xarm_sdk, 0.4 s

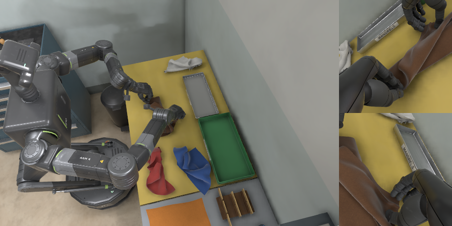R 583 -48 18, -1 1 -100, 71 70 0, 26, tips 15 26 124, 21 67 125, 4 68 126, -12 68 122, -27 70 109. L 467 93 31, 0 -3 -100, -100 -1 1, 0, tips 16 -41 125, 21 -51 126, 4 -49 125, -12 -47 122, -27 -49 109. Base. Camera 488 -621 1037, 7 51 -86, 97 -23 -6
right.set_servo_cartesian([582.7, -48.5, 17.5, 180.0, -1.0, 134.8])
right.set_gripper_position(231)
right.move_thumb(14.6, 26.2, 124.3)
right.move_index(20.8, 67.0, 125.2)
right.move_middle(4.1, 67.8, 125.6)
right.move_ring(-12.3, 67.8, 121.8)
right.move_little(-27.3, 69.8, 109.4)
left.set_servo_cartesian([466.8, 92.8, 31.0, 179.7, -1.9, -89.7])
left.set_gripper_position(0)
left.move_thumb(15.9, -40.8, 125.0)
left.move_index(21.3, -51.3, 125.9)
left.move_middle(4.4, -49.5, 124.9)
left.move_ring(-12.3, -46.9, 121.7)
left.move_little(-27.2, -49.2, 109.5)
base.move(0.0, 0.0, 0.0)

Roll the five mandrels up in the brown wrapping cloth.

right.set_servo_cartesian([582.0, -48.9, 13.1, 180.0, -1.0, 134.8])
right.set_gripper_position(233)
right.move_thumb(14.8, 26.5, 124.2)
right.move_index(20.8, 66.9, 125.2)
right.move_ring(-12.1, 67.8, 121.6)
right.move_little(-27.0, 70.0, 109.4)
left.set_servo_cartesian([466.7, 92.8, 30.9, 179.7, -1.9, -89.7])
left.move_thumb(19.4, -76.8, 105.8)
left.move_index(18.9, -30.7, 116.8)
left.move_middle(4.9, -40.7, 119.9)
left.move_ring(-12.3, -47.1, 121.7)
left.move_little(-27.1, -50.1, 109.5)
base.move(-0.1, 0.0, 0.0)
